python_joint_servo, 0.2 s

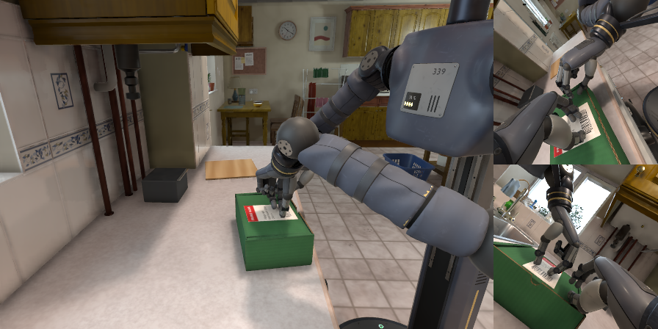R joints 27 39 -81 131 -46 -83 83, 438 -80 1002, 67 4 -74, 74 5 68, 11, tips 15 36 123, 24 62 126, 7 62 125, -10 41 66, -22 39 60. L joints 47 24 -52 100 -106 77 145, 467 -2 999, 1 -3 -100, 2 100 -3, 23, tips 14 -28 125, 23 -65 126, 6 -66 125, -10 -40 66, -21 -39 60. Torso joints 800. Base. Camera 680 547 1305, -22 -92 -32, -97 24 -1
right.servo_j([0.468, 0.674, -1.408, 2.288, -0.803, -1.442, 1.445])
right.gripper.move(0.011)
right.move_thumb(0.015, 0.036, 0.123)
right.move_index(0.024, 0.062, 0.126)
right.move_middle(0.007, 0.062, 0.125)
right.move_ring(-0.010, 0.041, 0.066)
right.move_little(-0.022, 0.039, 0.060)
left.servo_j([0.821, 0.421, -0.912, 1.740, -1.847, 1.338, 2.536])
left.gripper.move(0.023)
left.move_thumb(0.014, -0.028, 0.125)
left.move_index(0.023, -0.065, 0.126)
left.move_middle(0.006, -0.066, 0.125)
left.move_ring(-0.010, -0.040, 0.066)
left.move_little(-0.021, -0.039, 0.060)
torso.move(0.800)
base.move(0.000, 0.000, 0.000)

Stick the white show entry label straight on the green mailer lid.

right.servo_j([0.469, 0.673, -1.407, 2.276, -0.795, -1.437, 1.449])
right.gripper.move(0.028)
right.move_thumb(0.015, 0.019, 0.126)
right.move_little(-0.021, 0.039, 0.059)
left.servo_j([0.783, 0.440, -0.922, 1.801, -1.864, 1.328, 2.574])
left.gripper.move(0.025)
left.move_thumb(0.020, -0.025, 0.126)
left.move_index(0.023, -0.066, 0.125)
left.move_middle(0.006, -0.065, 0.125)
